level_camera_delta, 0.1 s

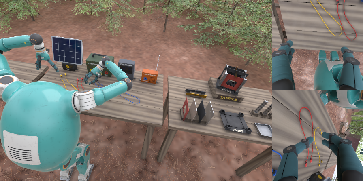R -336 833 954, -60 68 -42, -56 -73 -38, 22, tips 0 -20 145, 12 19 146, -12 19 146. L -611 701 928, 0 100 0, 99 0 -15, 126, tips 0 75 145, 12 -74 147, -12 -74 147. Base. Camera 950, 5 68 73, 100 -8 0

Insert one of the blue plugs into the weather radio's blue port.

R494531538522488482500t500500500i500500500m500500500 L500500500500500500500 B500500500
